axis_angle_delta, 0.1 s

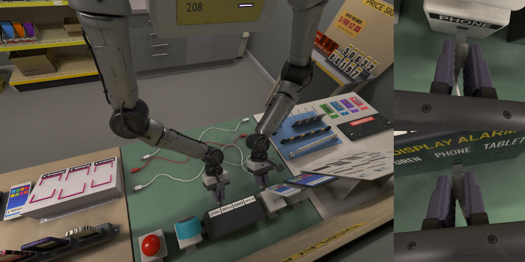R 348 -1 59, 72 2 -69, 3 -100 0, 14. L 342 204 59, 70 2 -71, 3 -100 0, 14. Base. Camera 502 -205 788, -54 24 -81, 30 95 8

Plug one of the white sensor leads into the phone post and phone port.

right position: 0.9 0.0 0.0; gripper: 0.0
left position: 0.9 0.0 0.0; gripper: 0.0
base: 0.0 0.0 0.0
